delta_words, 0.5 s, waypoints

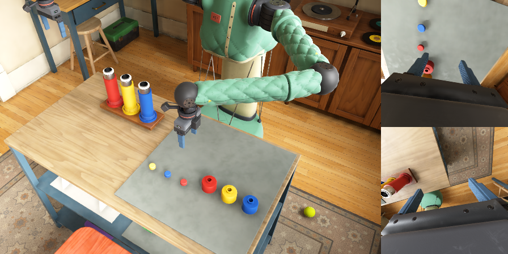R -623 752 1377, 0 100 0, -80 0 60, 110. L -19 912 854, 0 100 1, 53 0 85, 74. Base. Camera 1080, -1 71 71, 100 1 0

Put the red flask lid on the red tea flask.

R right 0 tipaway 0 L right 78 down 73 near 111 tipaway 0 B500500500
